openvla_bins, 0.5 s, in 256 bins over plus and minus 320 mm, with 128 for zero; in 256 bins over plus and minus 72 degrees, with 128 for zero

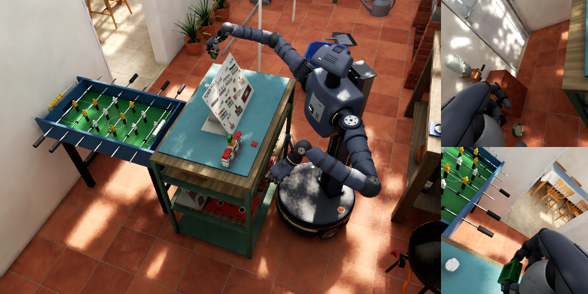R -46 -575 2262, 7 65 76, -86 -34 37, 14, tips 15 26 124, 15 65 126, 7 43 65, -9 41 58, -21 41 53. L 262 151 1687, 7 65 76, 94 -30 16, 35, tips 15 -12 111, 15 -81 112, 6 -43 74, -10 -40 66, -21 -39 59. Base. Camera 2437, -7 -65 -76

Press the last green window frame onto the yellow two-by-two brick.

133 137 74 126 108 105 0 128 128 128 128 128 128 128 128 128 128 128 128 128 128 128 128 128 128 128 128 128 95 128 128 128 128 128 128 128 128 128 128 128 128 128 128 128 128 128 128
